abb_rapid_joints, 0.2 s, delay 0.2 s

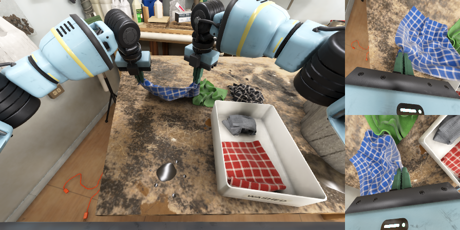R joints 127 10 -97 53 -80 91 -95, 644 -98 197, 7 0 -100, -68 -74 -4, 2. L joints 114 22 -75 75 69 -91 50, 658 132 192, 35 0 -94, 0 -100 0, 2. Torso joints 425. Base. Head 0 47. Camera 184 0 484, 68 0 -73, 0 -100 0
T_ROB_R: MoveAbsJ [127.1,10.4,-96.6,53.2,-80.4,91.1,-95.0], vmax, fine, tool0;
T_ROB_R: g_MoveTo 1.8;
T_ROB_L: MoveAbsJ [114.2,21.8,-75.1,74.5,69.4,-91.0,50.0], vmax, fine, tool0;
T_ROB_L: g_MoveTo 2.3;
Set_torso [425.4];
Set_base [0.0,0.0,0.0];
Set_head [0.0,47.0];

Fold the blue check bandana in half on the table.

T_ROB_R: MoveAbsJ [130.9,8.4,-95.3,49.0,-76.5,99.5,-88.2], vmax, fine, tool0;
T_ROB_R: g_MoveTo 0.0;
T_ROB_L: MoveAbsJ [118.4,25.2,-73.3,80.1,73.9,-96.8,51.9], vmax, fine, tool0;
T_ROB_L: g_MoveTo 2.5;
Set_head [0.0,47.2];
